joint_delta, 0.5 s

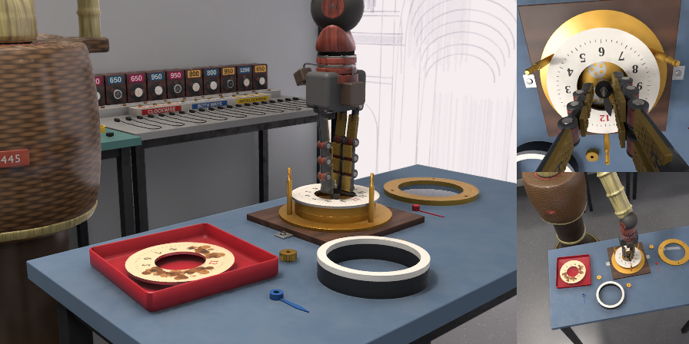R joints -49 42 32 73 0 33 34, 455 486 73, 0 0 -100, -25 97 0, 23. Torso joints 404. Camera 1341 -67 334, -88 41 -23, 43 91 -1

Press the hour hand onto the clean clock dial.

R499495498502500505501488
